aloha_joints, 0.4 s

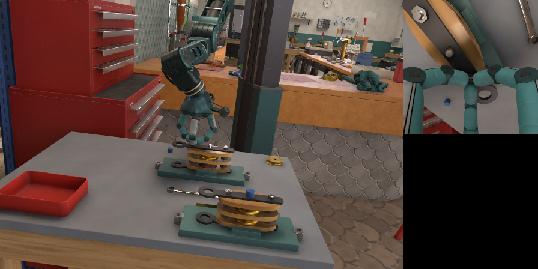R joints -58 47 38 32 -109 56, 289 444 940, 0 0 -100, 99 12 0, 8, tips 0 -13 135, 11 6 135, -10 6 135. Torso joints 801. Base. Camera 544 1287 1277, -29 -90 -33, -96 28 10
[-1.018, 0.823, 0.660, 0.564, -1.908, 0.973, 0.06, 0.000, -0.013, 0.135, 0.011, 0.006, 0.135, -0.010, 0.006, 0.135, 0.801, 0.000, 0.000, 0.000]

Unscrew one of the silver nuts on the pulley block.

[-1.041, 0.937, 0.416, 0.442, -1.901, 0.705, 0.00, 0.000, -0.005, 0.130, 0.001, 0.000, 0.127, -0.001, 0.000, 0.128, 0.801, 0.000, 0.000, 0.000]
